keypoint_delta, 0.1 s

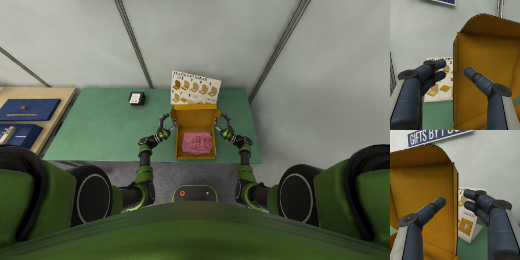R 166 729 482, -39 -27 88, 92 -12 38, 30, tips 0 -24 145, 12 23 147, -12 23 147. L -162 728 481, 38 -28 88, 92 11 -37, 31, tips 0 25 145, 12 -23 147, -12 -23 147. Base. Head 0 62. Camera 993, 0 88 47, 100 0 0

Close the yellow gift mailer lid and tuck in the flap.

R508502491489501496509498504t500495500i500505500m500505500 L493502490510501496492498504t500505500i500495500m500495500 B500500500
